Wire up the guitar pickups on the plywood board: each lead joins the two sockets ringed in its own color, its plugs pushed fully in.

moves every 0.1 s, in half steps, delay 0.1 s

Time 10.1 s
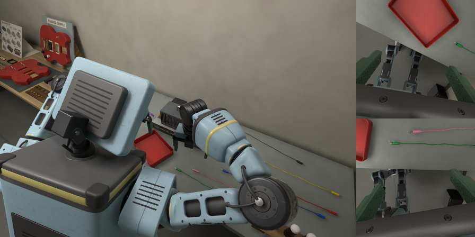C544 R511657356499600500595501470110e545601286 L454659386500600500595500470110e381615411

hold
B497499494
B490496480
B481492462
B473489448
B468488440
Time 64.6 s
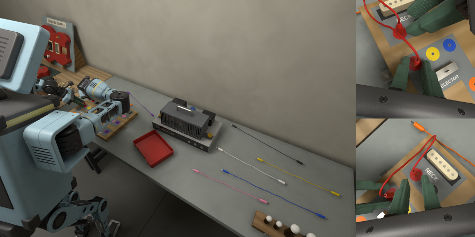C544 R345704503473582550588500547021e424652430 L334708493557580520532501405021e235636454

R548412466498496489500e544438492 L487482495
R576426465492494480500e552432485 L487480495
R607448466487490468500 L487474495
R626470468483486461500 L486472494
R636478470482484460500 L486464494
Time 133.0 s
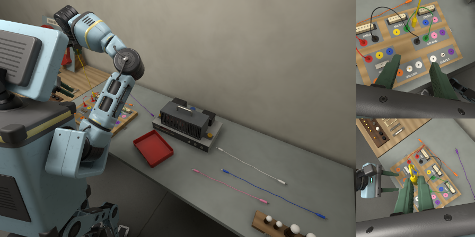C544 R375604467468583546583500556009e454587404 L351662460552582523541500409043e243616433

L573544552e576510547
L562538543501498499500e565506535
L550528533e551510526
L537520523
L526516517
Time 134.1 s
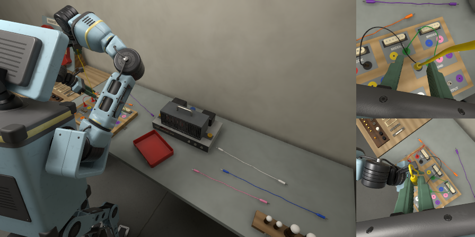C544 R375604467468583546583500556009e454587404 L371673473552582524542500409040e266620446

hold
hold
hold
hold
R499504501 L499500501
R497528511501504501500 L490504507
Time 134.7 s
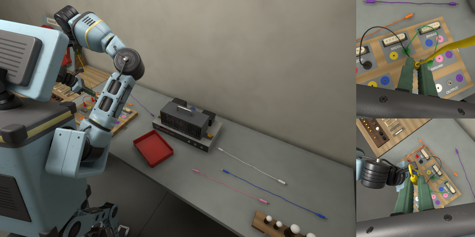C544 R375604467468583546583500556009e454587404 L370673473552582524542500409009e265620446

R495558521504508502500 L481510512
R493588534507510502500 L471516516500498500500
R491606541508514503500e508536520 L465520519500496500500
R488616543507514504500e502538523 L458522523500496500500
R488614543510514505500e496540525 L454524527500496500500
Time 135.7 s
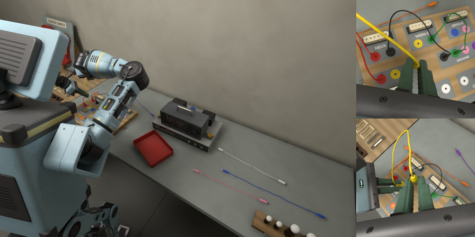C544 R371650484474575561592499540009e453607415 L353683483551582526546500411009e252627440

R496600523506508503500 L464534520501498501500
R497596517 L473538515500496500500
R498590513503502500500e490554515 L478538512
R500582506501502501500e491548511 L487538507
R500580503e496548507 L496538501
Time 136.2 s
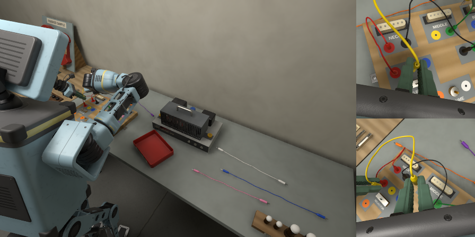C544 R369680490476571566594500534009e450622421 L343693488550582528548500413009e248631438

R500574503e494548505 L501532501
R501576501e493548504 L501530501
R501560501 L500524500
R500546500 L500518500
R500528497 L499512499
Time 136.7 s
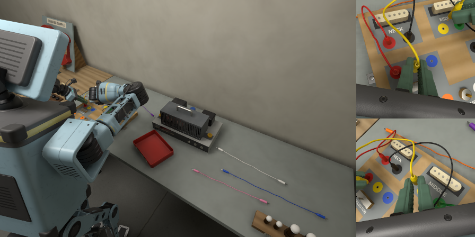C544 R369699491476571567594501533009e448635422 L343701489550582528548500413009e249635438

hold
R500498500
L500500500
hold
R503504500 L503504500
R506508497503500500500 L504508499
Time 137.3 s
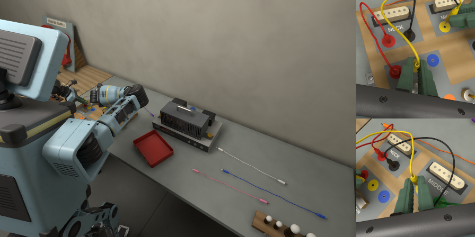C544 R369703491476571566594500533009e448637422 L343703489550582528548500413009e249636439

R509514495 L506512497
R509516495 L506514497
R506516497 L504514499
R503514500 L501514499
R501514501 L501512499
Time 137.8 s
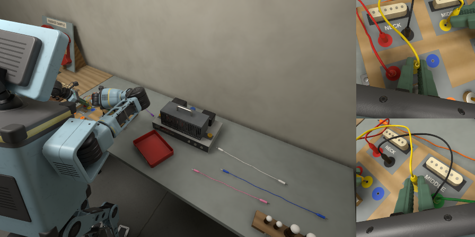C544 R371707489476570567594500533009e449640421 L344706488550582528549500413009e250637439

R500512500 L500512500
R501510499
L500506500
R501504501500502500500
R501502501
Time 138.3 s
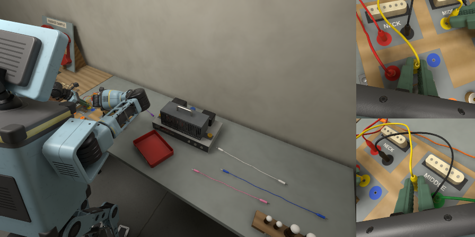C544 R371709489476570567594500534009e449642421 L344708488551582528548500413009e250638439

hold
R501504501
R501510501e497498503 L500512500
R501516501 L499518499
R503520500 L499524499
R503522500 L499524499e506502503
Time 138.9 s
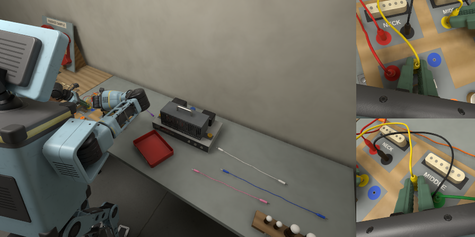C544 R371710489476569568594500533009e449642421 L344709488551581528548500413009e250639439

R503528500 L497528500
R501530499 L497532500
R501530499 L496536498
R501528499 L496530498
R503530500 L496532498
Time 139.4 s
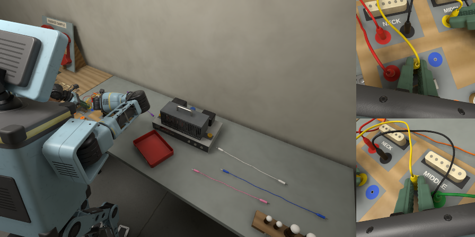C544 R371711489476568570594500533009e449645421 L344710488552580529548500413009e250639439

hold
hold
R501516499 L499518499
R500504500 L500506500
R500502500 L500504500
R500502500496500498512 L500502500498500504512
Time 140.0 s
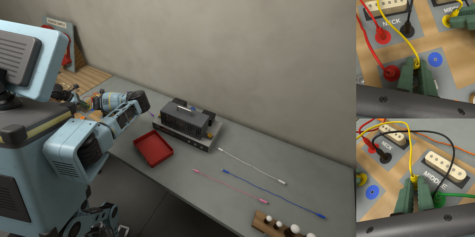C544 R371711489476568569594500533009e449644421 L344710488552581529549500413009e250639439

hold
hold
hold
R503498500
R506490492 L499498499
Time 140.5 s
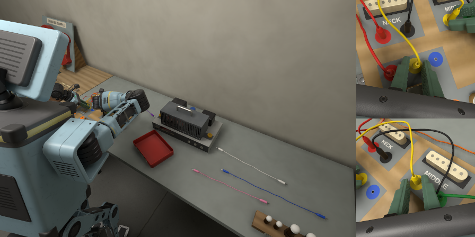C544 R370711489476570568594500533020e449644421 L344710488550582528549500413021e251639440

R509480483 L497494497
R514468471500500500500e523474492 L493488496
R514454462e529464490 L492488494
R514432459e533452486 L492486494
R519416458498502504539e539446480 L490484493
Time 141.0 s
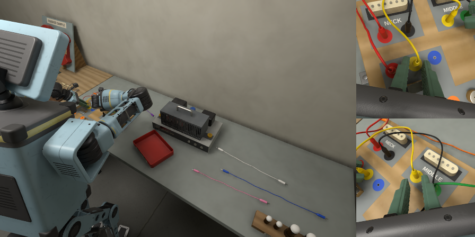C544 R373704484476570568594500533021e453638420 L343708487550582528548500413021e249638439

R543414458491510517500e564450463 L488478492
R571426459480518532500e591466440 L486474491
R596440465471528546500e606482418 L488466492
R612454467464534555500e608492399 L488460490
R617462470460538559500e597496390 L486454491
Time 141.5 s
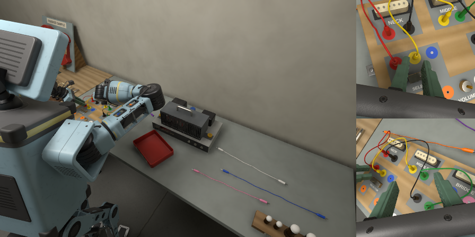C544 R387684473470572562595524519060e473628407 L339701485550582528549500413021e245634436

R618462472455538558500 L485454490
R618460472453538555500 L488452487
R618464472451538553500 L488454481499502499539
R618462472449538553500 L492454474
R617462470446538550500 L493458466500502500500
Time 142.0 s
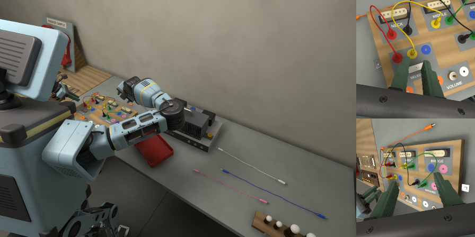C544 R419673465451573547568566468060e494628378 L336688482550582528548500412021e239629432

R616460469445536546500 L496462455501504501500
R616462469443536545500e513496458 L499468449500506500500e482482481
R617462470439536543500 L501474448500506500500
R618460472438534542500 L501476448499506501500
R618460472435532539500 L502478455
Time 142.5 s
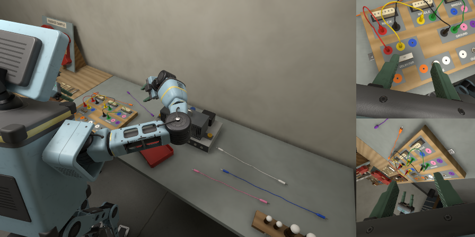C544 R448663457435569533523558422060e498629363 L334679472551582526545501411054e234625427

R616466472435530536500 L501484460499504499500
R599470477442526529500 L501486466
R579476482452520522500e490486536 L501488475500502500500
R544486492471510510500 L501494486
R514498498489504502500
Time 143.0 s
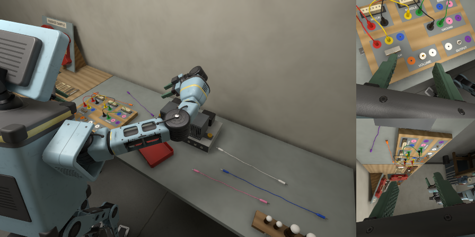C544 R480653449420558517483506402060e497628368 L334673460552582525542500409060e231624424

R499504501
hold
hold
hold
B500499499
L500500500 B500495496
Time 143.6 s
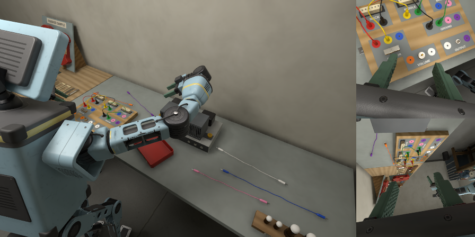C544 R482653449420558516481500402060e497627369 L334673459552582524542500409060e231624423

B500490491
B500485487
B500481483
B500476479
B499472475
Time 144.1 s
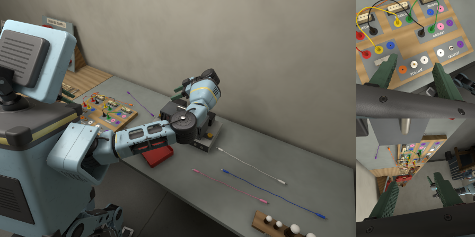C544 R493653442421558519477500403060e503627363 L347673459553582522538500407060e240624427

B499469472
B499467470
B500465469
B500463468
B499462467
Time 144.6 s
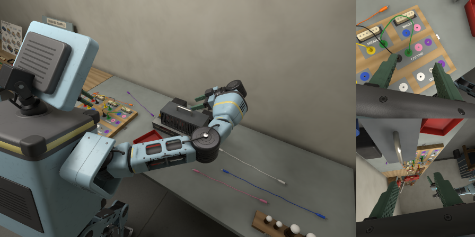C544 R520653422423558528466500406060e521627343 L376673455555582516528500404060e266624434

B499463467
B499464468
B499466469
B499468471
B500471474
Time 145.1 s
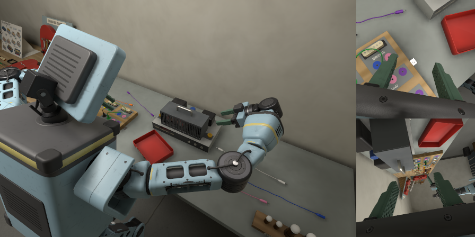C544 R547653396427558537455500411060e539627318 L409673446556582509516500401060e297624440

B500475478
B500479481
B500484485
B500488489
B500493494
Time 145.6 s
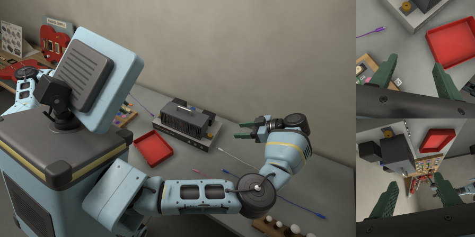C544 R562653379430557542449500414060e548627300 L427673439557582505508500400060e317624441

hold
hold
hold
hold
hold
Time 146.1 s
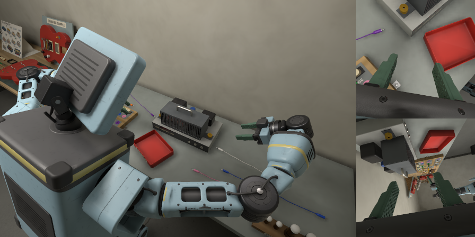C544 R563653378430558542448500414060e550627298 L429673439557582505508500400060e320624441

R501530501
R498562504
R498588504
R501602504
R501610504
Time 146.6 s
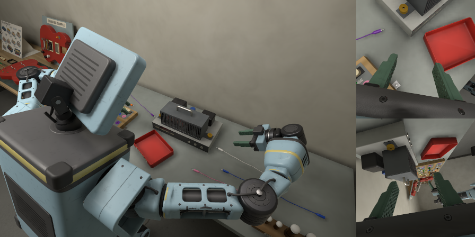C544 R563667378430558542449500414060e550631298 L429673439557582505508500400060e320624441

R500606503500498503500e499532520
R500600503e498534524
R501598504500500500500e495548521
R501596501e494554520
R503592500e489554518
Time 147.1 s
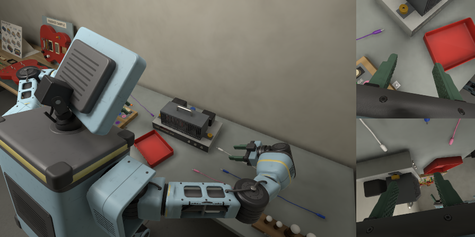C544 R563695379429557542450500414060e550642303 L429673439557582505508500400060e320624441

R501576501e489544518
R500558500e490534515
R500530500
hold
hold
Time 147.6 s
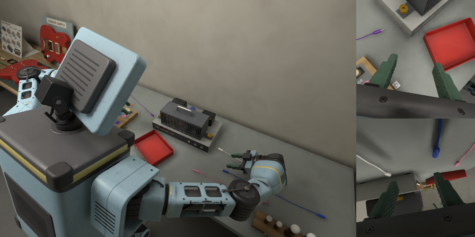C544 R563710379429557541450500414060e548652308 L429673439557582505508500400060e320624441

R500500500
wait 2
Re501486501
R499500501500502500500e504478504
Re504478504
hold
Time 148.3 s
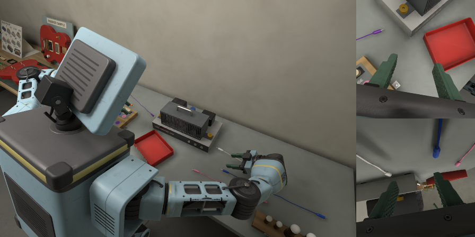C544 R563710379429557542449500414060e548650308 L429673439557582505508500400060e320624441

Re504486507
Re504480510
Re502482511
Re502484511
hold
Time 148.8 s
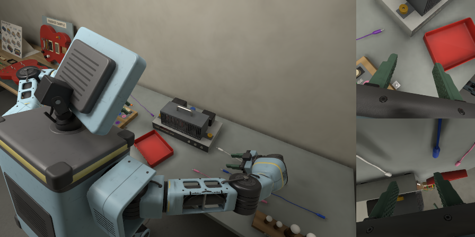C544 R563710379429557542449500414060e549646310 L429673439557582505508500400060e320624441

R500502500
hold
hold
R496504493500500500462
R494510484
R492514474
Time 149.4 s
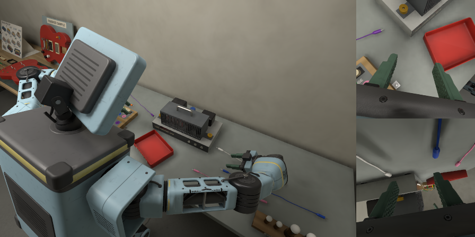C544 R563710378430557542449500414053e549644310 L429673439557582505508500400060e320624441

R493516469e501510463
R490518466e500514459
R488520467e499514463
R489520480e498512477
R489524491e497514491
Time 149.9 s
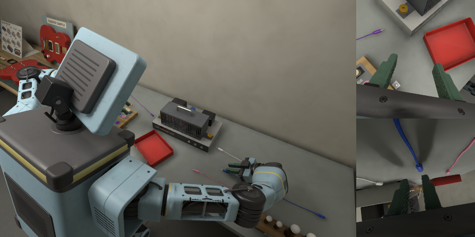C544 R560715370429557542449500414022e549647301 L429673439557582505508500400060e320624441

R492524500e497514500
R496518501e497512503
R497512500e499510501
R499506501499500499478
hold
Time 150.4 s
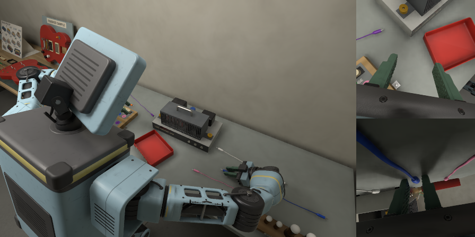C544 R558719369429557542449500414022e548650300 L429673439557582505508500400060e320624441

hold
R500506503
hold
hold
R500488500 L501496499
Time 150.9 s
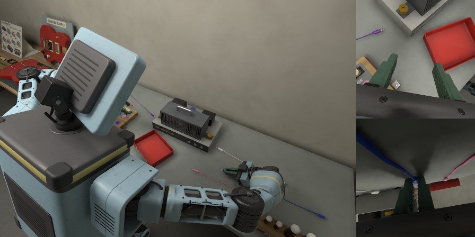C544 R558719369429557542449500414009e548650300 L429673439557582505508500400060e320624441

R497464500501498499500e501490477 L501494499
R494432503507494493500e500482459 L502492496
R486414505513488485500 L502492496
R477396513522480474500 L502492496
R470386520530472464500 L500490497
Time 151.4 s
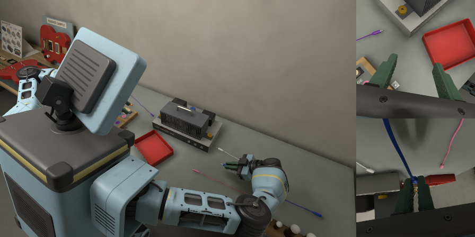C544 R556704370431560541455510411009e548645292 L429671438557582505508500400060e320623441

R465384521534468460500 L502490496
R465384521534466460500 L502490496
R465382521531466460500 L503490494
R465384521530464461500 L503488494
R465384521528462460500e503470509 L502488496
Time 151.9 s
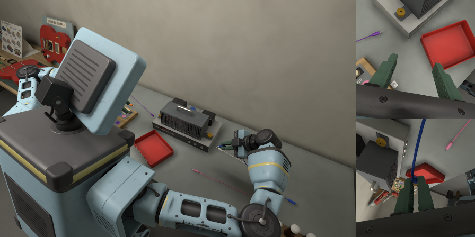C544 R547672377443571542494547412009e548636283 L430669437557582505508500400060e321622441

R464386523528462460500e504468519 L500488494
R464384523526460460500e505468528 L502486493
R462386524524460461500e506466541 L504484493
R458390528523460463500e505464553 L503486494
R452392534521458461500e503458565 L503484494500502500500
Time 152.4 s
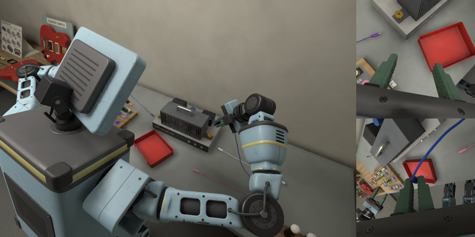C544 R538641384456580541544559432009e549627289 L430665435557582505508500400060e322620441

R443400539518460461500e499450572 L503486492
R433408546518460464500e494440573 L503486492
R426414552517462465500e483434576 L502484493
R422426557514464468500 L500486494
R414436561511466471500 L502488496
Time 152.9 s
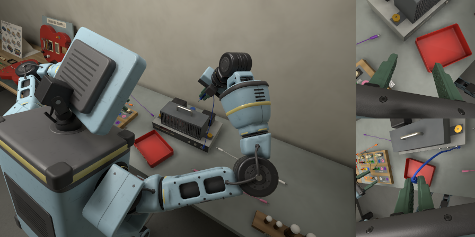C544 R521615396470586541582545466009e547613308 L431661433557582504507500400060e323618442

R410446565510468472500 L503490494499500499500
R407450567508470473500 L503488494
R406452566507470475500e442442587 L502488496
R406454566507470475500e432442582 L502490496
R404454567508470476500e422444581 L502490496
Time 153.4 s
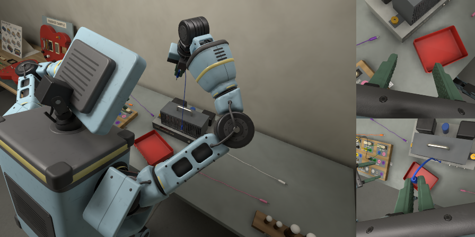C544 R496601414480590539597524495009e536598333 L432658432557582504507500400060e323617442

R407456567507470475500e412448576 L502492496
R411456563505472476500e405452569 L502492496
R423462555504476480500e410462556 L502492496
R440470542503480486500e425472540 L502492496
R469486523503490492500
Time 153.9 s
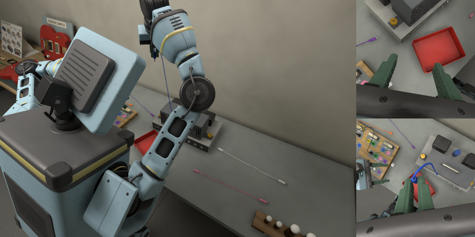C544 R473590431489592539598503521009e512584353 L432655431557582504507500400060e324616442

hold
hold
hold
hold
hold
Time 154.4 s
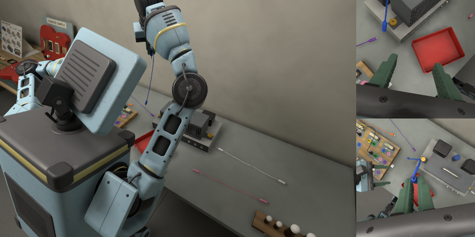C544 R471588432490591540597500524009e507582355 L432655431557582504507500400060e324616442

hold
R500500500 B500501501
B499504505
B498510512
B497517520
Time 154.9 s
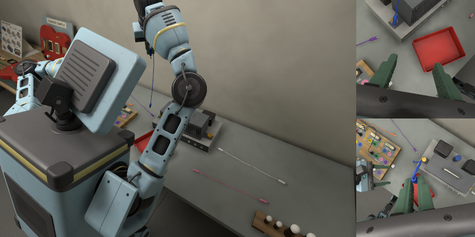C544 R469589433490591539597500525009e506582356 L431655431557582505508500400060e323616441

B496523527
B495527533
B494531538
B493533541
B493534542
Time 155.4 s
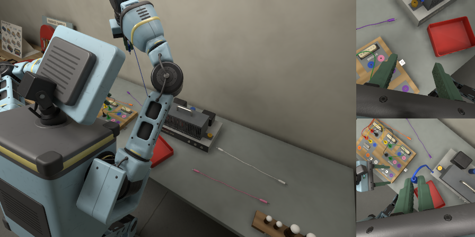C544 R442589445485591538593500536009e490582371 L404655438556582511520500402060e299616436

B493534542
B493533540
B494530536
B495525531
B496520525
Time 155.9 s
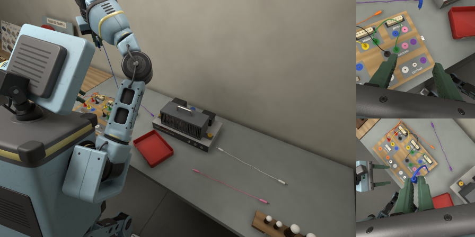C544 R407588454480591535587500549009e465582388 L370655442554582519534500406060e266616424

B497514517
B499507509
hold
hold
hold
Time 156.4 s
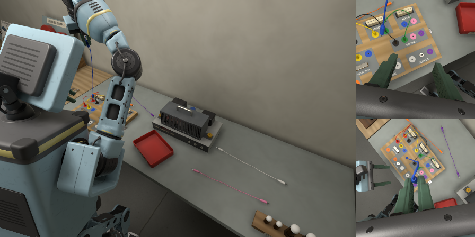C544 R396588456478591534585500553009e455582393 L360655442553582522538500408060e254616418

hold
hold
hold
hold
hold
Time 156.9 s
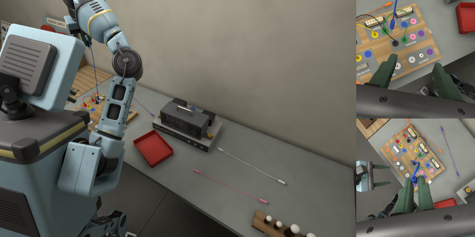C544 R397588455478591534585500553009e455582393 L361655442553582522538500407060e255616418

hold
hold
hold
hold
hold
